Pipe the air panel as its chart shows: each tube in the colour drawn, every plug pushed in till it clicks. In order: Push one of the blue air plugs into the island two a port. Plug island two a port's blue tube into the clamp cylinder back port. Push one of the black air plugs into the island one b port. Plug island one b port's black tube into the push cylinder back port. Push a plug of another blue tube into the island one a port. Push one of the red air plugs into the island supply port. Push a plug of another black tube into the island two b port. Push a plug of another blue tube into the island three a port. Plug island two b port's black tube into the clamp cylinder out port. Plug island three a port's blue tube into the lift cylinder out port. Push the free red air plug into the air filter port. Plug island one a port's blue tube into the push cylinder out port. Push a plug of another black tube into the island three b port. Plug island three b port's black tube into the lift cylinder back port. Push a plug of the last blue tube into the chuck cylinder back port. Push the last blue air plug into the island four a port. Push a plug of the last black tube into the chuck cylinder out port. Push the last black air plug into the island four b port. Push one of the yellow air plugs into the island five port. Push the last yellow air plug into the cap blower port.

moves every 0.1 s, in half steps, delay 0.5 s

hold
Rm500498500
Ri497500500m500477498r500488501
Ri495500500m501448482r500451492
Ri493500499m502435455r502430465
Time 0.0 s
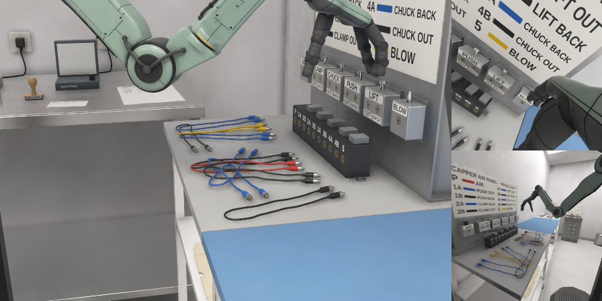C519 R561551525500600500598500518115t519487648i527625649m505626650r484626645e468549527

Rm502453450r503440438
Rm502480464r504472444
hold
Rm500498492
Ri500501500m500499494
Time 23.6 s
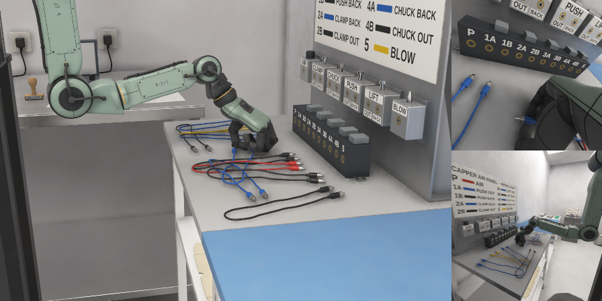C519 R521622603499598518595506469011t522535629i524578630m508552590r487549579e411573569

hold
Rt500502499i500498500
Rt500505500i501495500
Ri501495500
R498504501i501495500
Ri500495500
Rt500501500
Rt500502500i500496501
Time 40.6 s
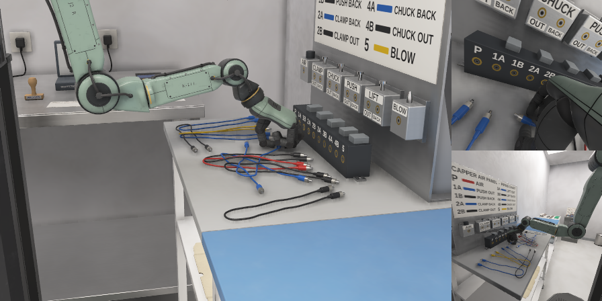C519 R541622609503598517599500485009t522536629i524577631m508552590r487548580e426572574

Ri500495500
Ri501495500
Ri501495501
hold
R497506500t500498500i500500499r500500499
R497508500t500501499i500498498m500500497r500500497
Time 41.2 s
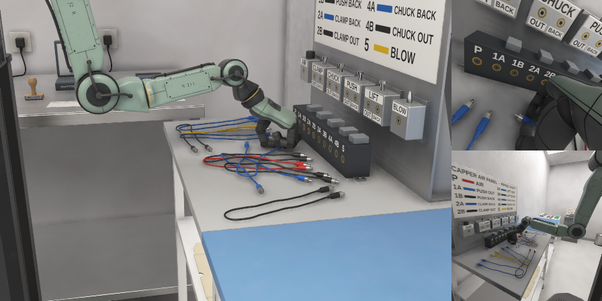C519 R541622609503598518599499485004t523539628i524573630m508552590r487548580e426572574

Rt500504498i500496497m500499496r500500496
hold
Rt501505499i501495499m500500496r500500496
Rm500500496
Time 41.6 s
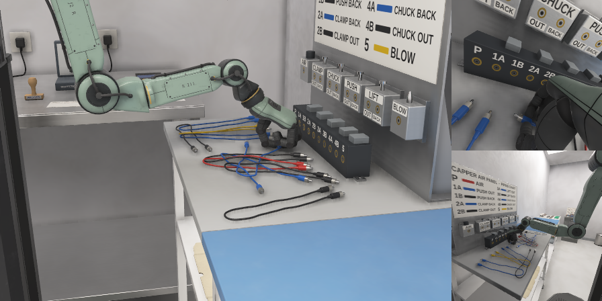C519 R541622609503598518599499485001t523541628i525569631m508552590r487548580e426572574

Rm500500496r500500497
Rt500506498i500495498m500500496r500501497
Ri501495498m500500496r500501497
R500490500t501511496i502490495r500501497
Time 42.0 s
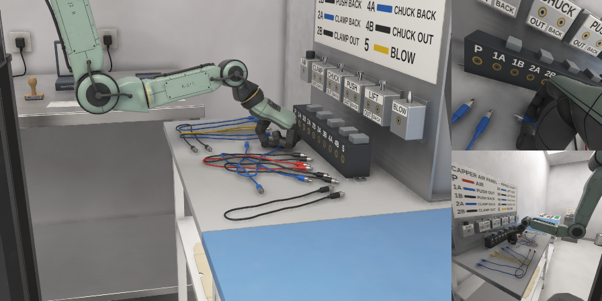C519 R540622609503598518599499485000t523541627i525568629m508551586r487548576e426572574

R500474500498502501500t502519491i503483490m500501498r500501498
R504454502500510503500t503521489i504480488m500501498r500501498
R505436503501520504500t503521488m500501498r500501498
R508436507501534507500t504519490i503482489m500501498r500501498
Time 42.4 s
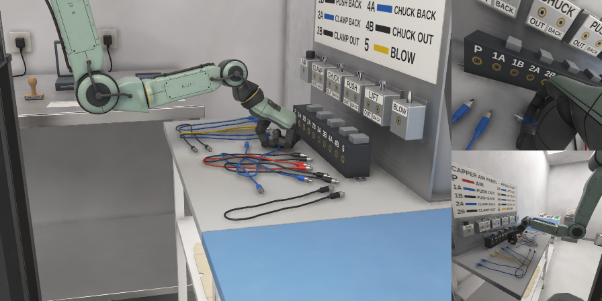C519 R540622609503598518599499485000t523541627i525567630m508552581r487549572e426572574

R508452507503550513500t504521488i504480487
R509470505505562516500m500501499r500501499
R508486504507570518500
R506496501508576517500
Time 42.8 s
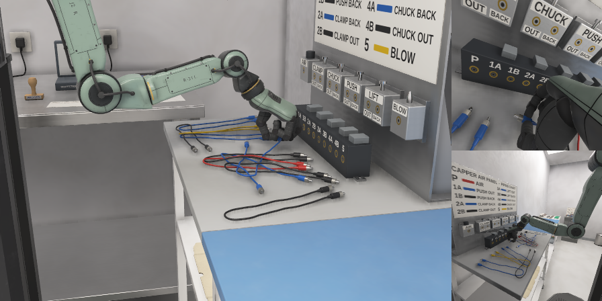C519 R541615609503598517598501479000t522543627i526567630m508553578r487550569e427572574

R503498500510578515500
R504502502513576513500
R505506503513570510500
R511516504512558508500
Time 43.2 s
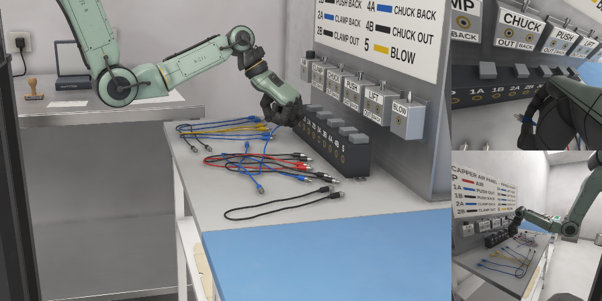C519 R542606610501598520581511443000t522543628i525567630m508554576r486551567e436569579

R518528506509540505500
R525530508504522502500
R529524507503510500500
R524514504
